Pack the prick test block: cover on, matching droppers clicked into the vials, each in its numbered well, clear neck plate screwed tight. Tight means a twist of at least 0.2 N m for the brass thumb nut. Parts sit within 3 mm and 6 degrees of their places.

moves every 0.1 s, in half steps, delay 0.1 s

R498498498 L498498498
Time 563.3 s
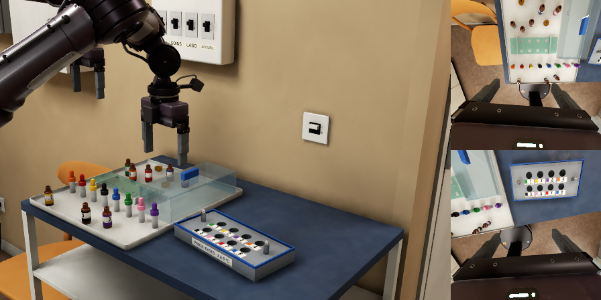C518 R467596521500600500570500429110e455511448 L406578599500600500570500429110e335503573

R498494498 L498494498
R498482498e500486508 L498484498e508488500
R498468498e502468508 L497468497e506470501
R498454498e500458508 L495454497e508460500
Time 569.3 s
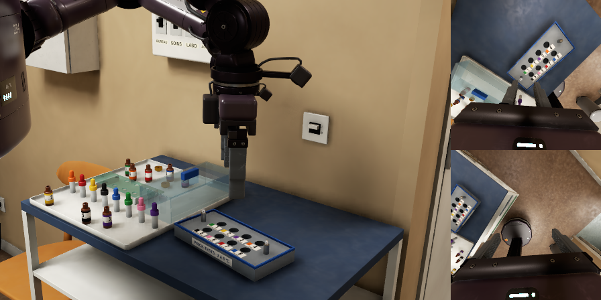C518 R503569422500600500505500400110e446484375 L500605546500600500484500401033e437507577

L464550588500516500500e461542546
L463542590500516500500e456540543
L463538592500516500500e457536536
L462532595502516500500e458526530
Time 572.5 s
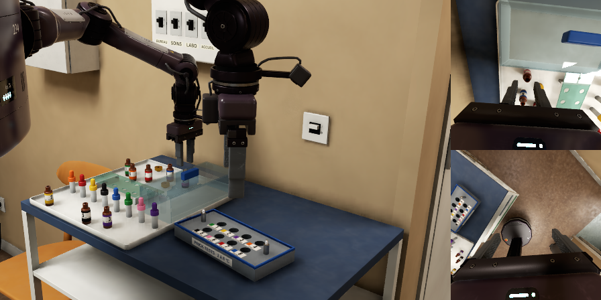C518 R503569422500600500505500400110e446484375 L471636621500600500437500422033e410530595

L498530492
L499534494
L497532497
L497528497
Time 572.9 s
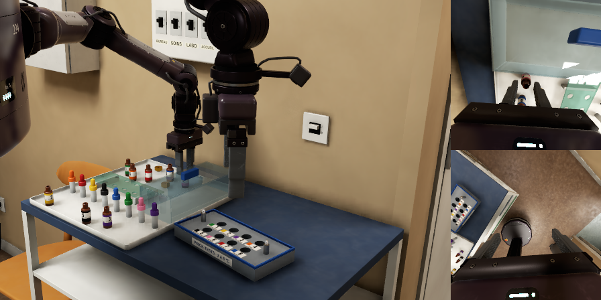C518 R503569422500600500505500400110e446484375 L471645620500600500437500422033e413532594

L497518497
L497510497
hold
hold
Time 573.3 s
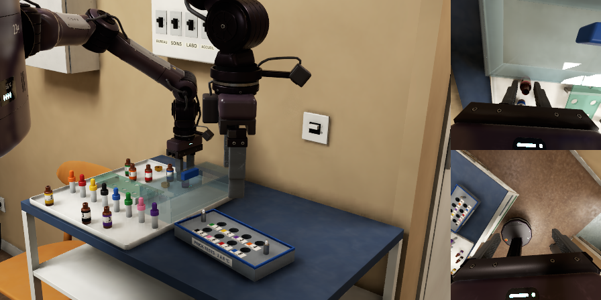C518 R503569422500600500505500400110e446484375 L471647620500600500437500422033e415534593

L498498498500500500467
L498498498
hold
hold
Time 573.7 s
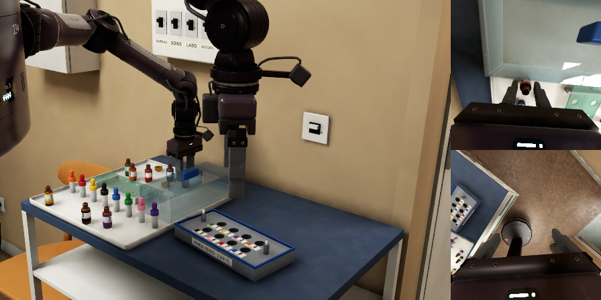C518 R503569422500600500505500400110e446484375 L471647620500600500437500422022e415534593

hold
hold
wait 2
L498478498
L498456498
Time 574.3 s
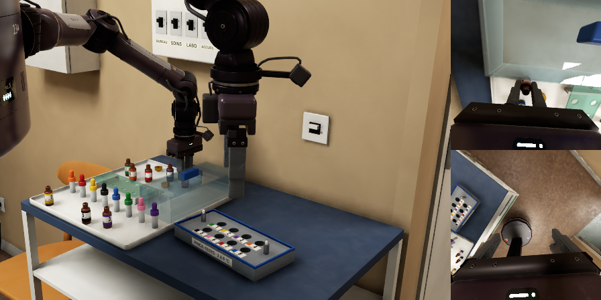C518 R503569423500600500505500400110e446484375 L471644620500600500437500422021e414533593

L497430497
L498410492
L503404475
L508410455
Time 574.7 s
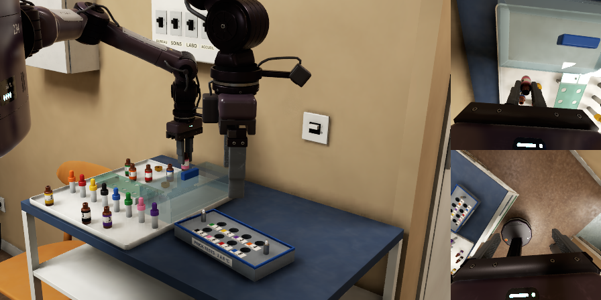C518 R503569423500600500505500400110e446484375 L471628618500600500437500422021e406528596

L518428433
L524450413e509482496
L525470400500502500500
L526482398
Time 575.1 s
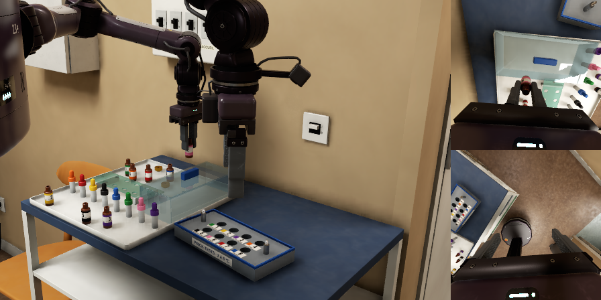C518 R503569422500600500505500400110e446484375 L476616601500600500436501423021e406525596

L526494398
L526500396
L526506396
L526510398e560494476
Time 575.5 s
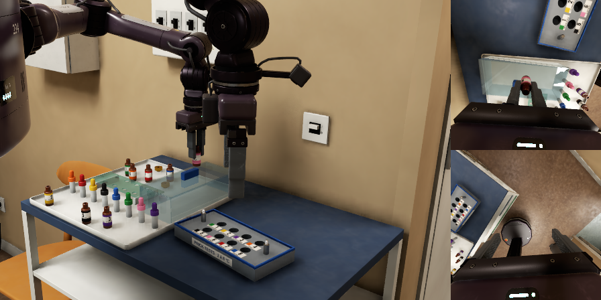C518 R503569422500600500505500400110e446484375 L483617579500600500436500423021e414525593

L526514398e565494471
L526518398
L525522400
L525524400
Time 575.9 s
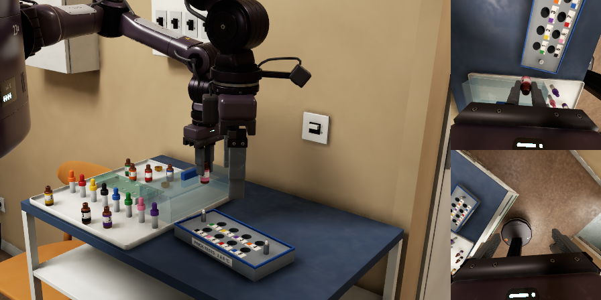C518 R503569422500600500505500400110e446484375 L489621557500600500436500423021e428525587

L525528402
L524532406500502500500
L522532415e564516445
L519530428e552516449
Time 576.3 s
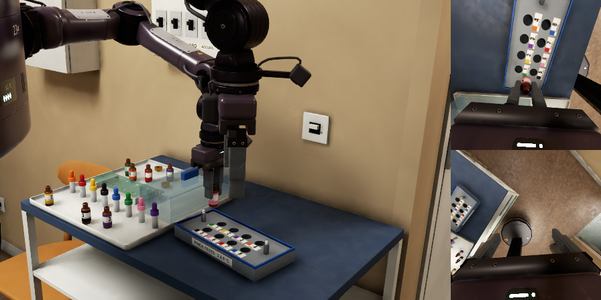C518 R503569422500600500505500400110e446484375 L495628536500600500436500423021e441528576

L511526448e534518462
L505520468e523512472
L502514483
L500512490
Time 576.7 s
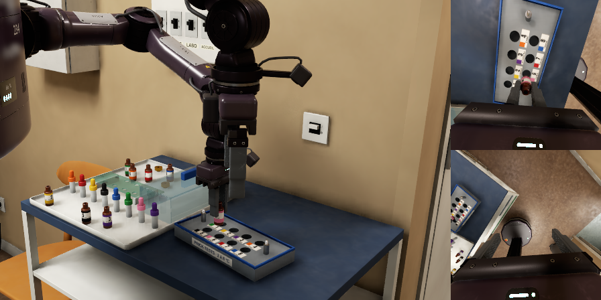C518 R503569422500600500505500400110e446484375 L498633528500600500436500423021e447530571

L499510496
L500504498
hold
hold
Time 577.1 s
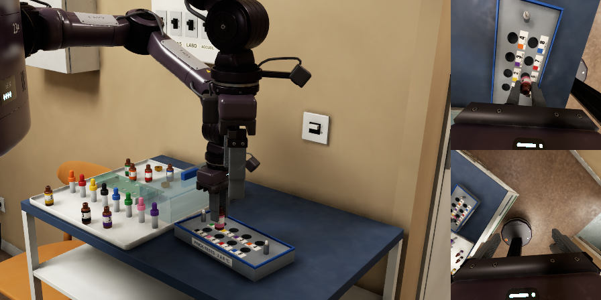C518 R503569422500600500505500400110e446484375 L498635527500600500436500423021e447531570

hold
L498498500
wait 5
L498512500
L498524502
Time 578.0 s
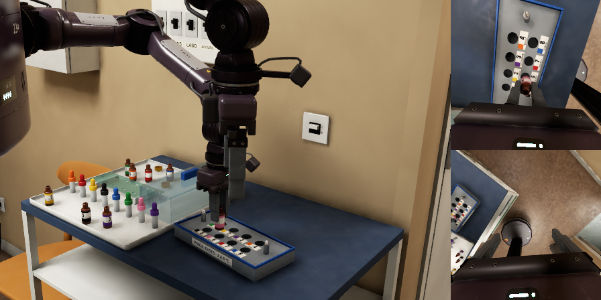C518 R503569422500600500505500400110e446484375 L498636527500600500436500423021e448532570

L497528503
L498526500
L498524500
L496524501
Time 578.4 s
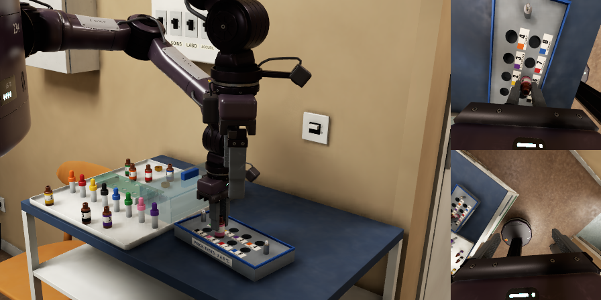C518 R503569422500600500505500400110e446484375 L498643528500600500436500423021e448535568

L498518498
L498512498
hold
hold
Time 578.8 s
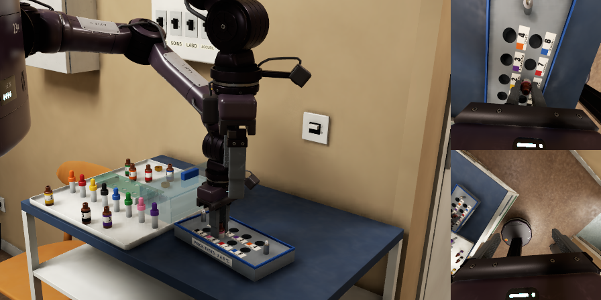C518 R503569422500600500505500400110e446484375 L498646528500600500436500423021e449537567

hold
hold
L498500500500500500512
hold
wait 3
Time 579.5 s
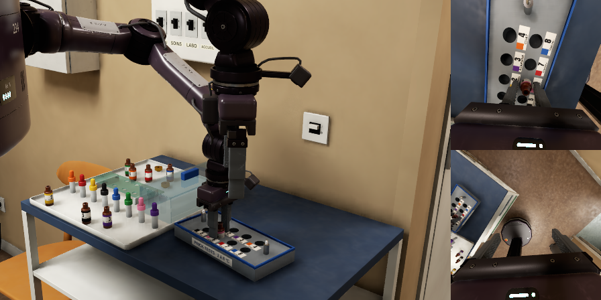C518 R503569422500600500505500400110e446484375 L498646528500600500436500423033e449537567

hold
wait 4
L497500503
hold
hold
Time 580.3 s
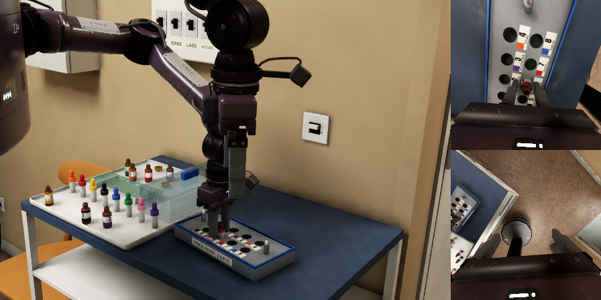C518 R503569422500600500505500400110e446484375 L498646528500600500436500423033e448537568

hold
L498478500
L498458500
L495448507
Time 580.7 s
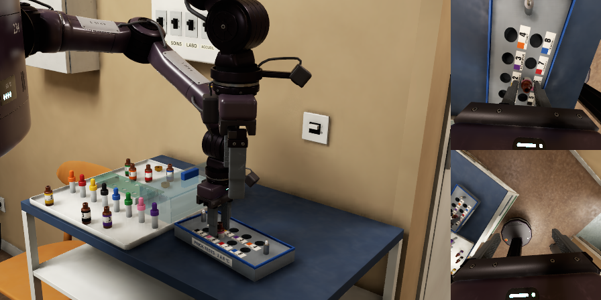C518 R503569422500600500505500400110e446484375 L498642528500600500436500423033e448535569

L488446521
L477450552e471468537
L468458579
L464468594
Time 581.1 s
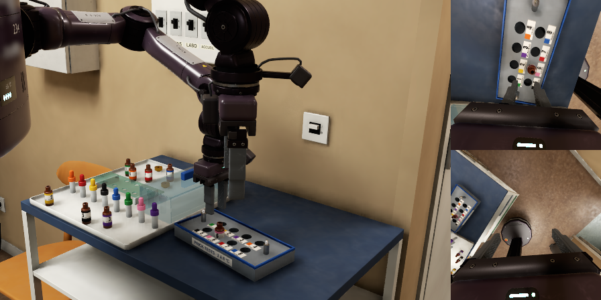C518 R503569422500600500505500400110e446484375 L493630541500600500436500423033e440529578

L459476601
L459480601
R498500498 L461484601
L461486601
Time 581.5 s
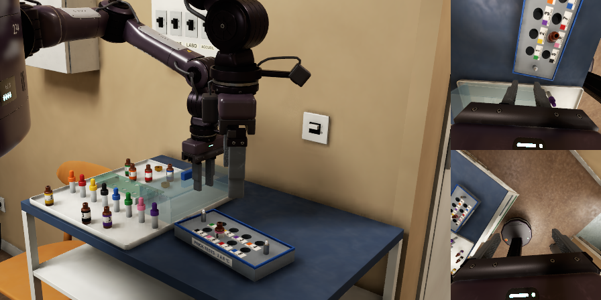C518 R503569423500600500505500400110e446484375 L486627561500600500436500423033e424527589

L459488599e440492526
L459490599500498500500
L461492601
L459496601
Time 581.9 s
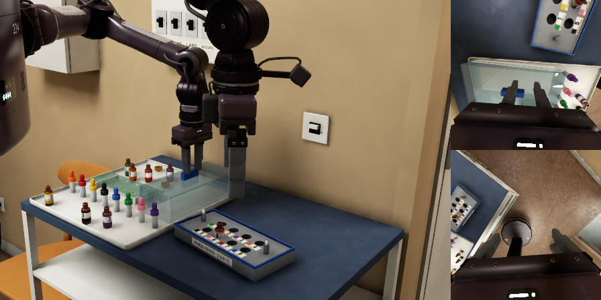C518 R503569422500600500505500400110e446484375 L476625587500600499436500423033e409526595

L459498601
L461500599
L459502599
L459506599
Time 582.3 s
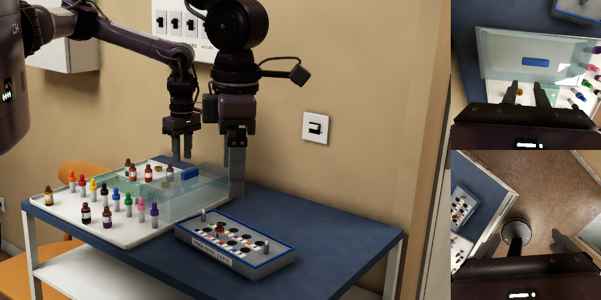C518 R503569423500600500505500400110e446484375 L467625610500600499436500423033e400528597

L461512599
L465518592
L468522579
L476522557
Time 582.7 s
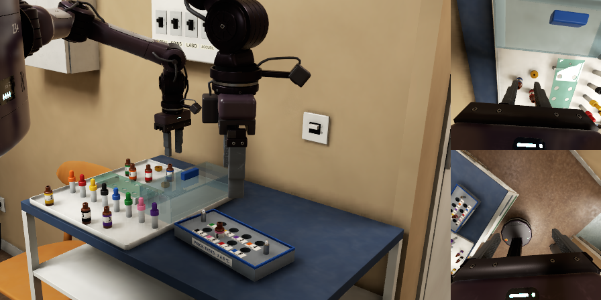C518 R503569423500600500505500400110e446484375 L460630627500600499436499423033e399529597

L484522536
L492518518
L495512505
L496508501
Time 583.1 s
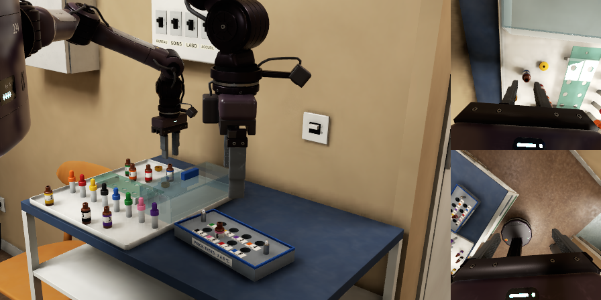C518 R503570422500600500505500400110e446484375 L458634633500600499436500423033e402530597

L496506499
hold
hold
hold
hold
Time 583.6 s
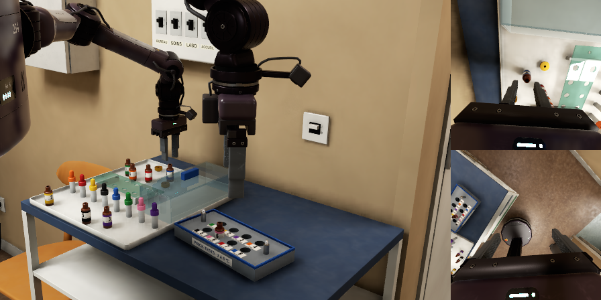C518 R503569422500600500505500400110e446484375 L458635633500600500436500423033e402530597

hold
L499496494
hold
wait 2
L497510497
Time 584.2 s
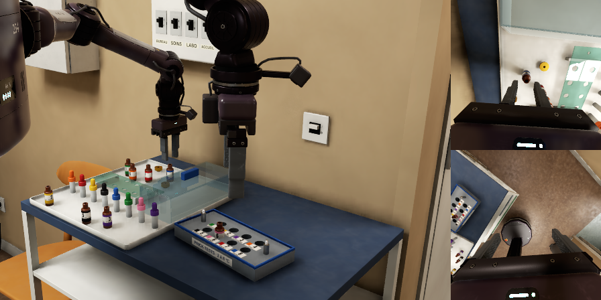C518 R503569422500600500505500400110e446484375 L458635633500600500436500423033e402530597

L497524497
L497534495
L499536494
L497534497
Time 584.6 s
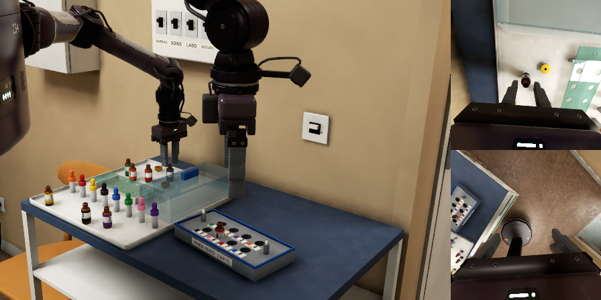C518 R503569422500600500505500400110e446484375 L458643632500600500436500423033e405532596

L497528497
L497518497
L497510497
L498504498
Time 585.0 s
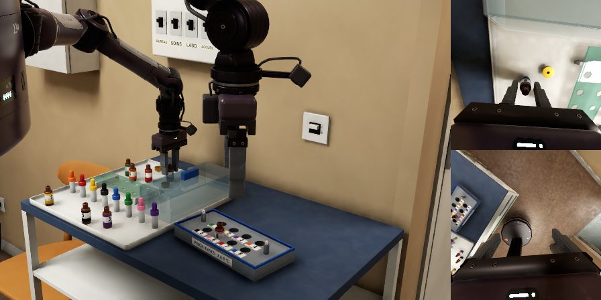C518 R503569422500600500505500400110e446484375 L458647632500600500436500423033e407534595

hold
hold
L497496497500498500467
hold
hold
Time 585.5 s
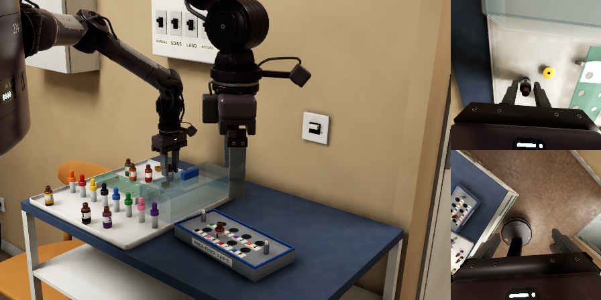C518 R503569422500600500505500400110e446484375 L458648632500600500437500422033e408534595

L498498498
hold
hold
hold
hold
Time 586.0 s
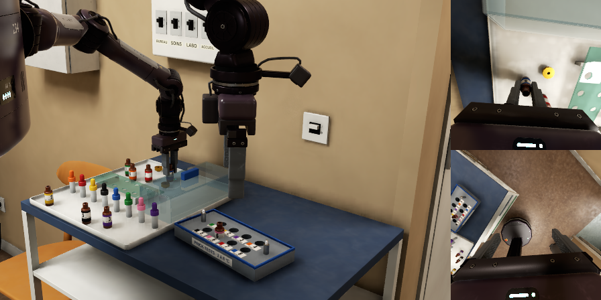C518 R503569422500600500505500400110e446484375 L458648632500600499437500422022e408535595

hold
L498478498
L497454497
L500426492
L504410483
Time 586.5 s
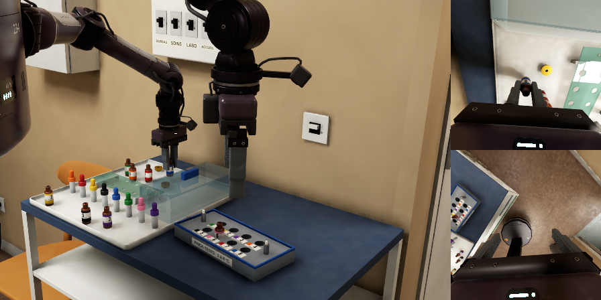C518 R503570423500600500505500400110e446484375 L458639632500600500437500422022e403531596

L515412458
L527424430
L536444414
L540460405
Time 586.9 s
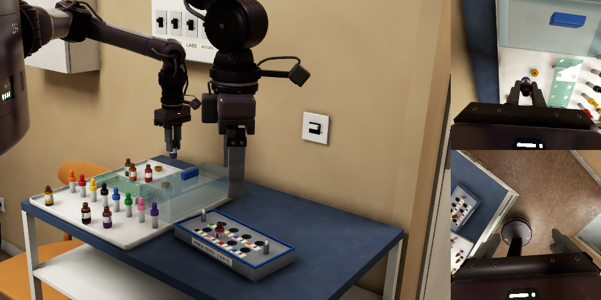C518 R503569422500600500505500400110e446484375 L464622619501600500437500422022e397528597

L541472401
Re503500505 L543480398500498500500e539488493
L543488398
L543490398
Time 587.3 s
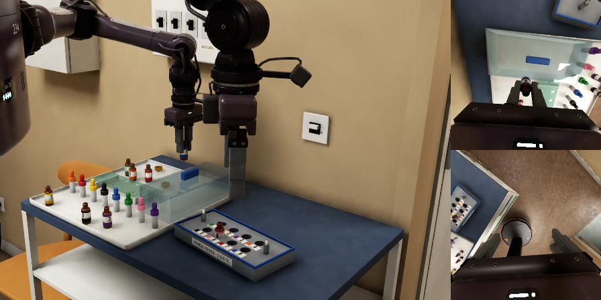C518 R503569422500600500505500400110e446484375 L474618597500600500438501422022e404526596

L540496397
L543498398
L543502398
L543504398e573494469
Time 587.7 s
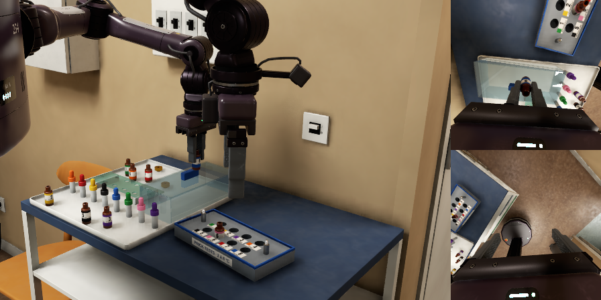C518 R503569422500600500505500400110e446484375 L484618575500600500438500422022e416526593

L541506399e574494465
L541506399500498500500
L541510399
L543514398
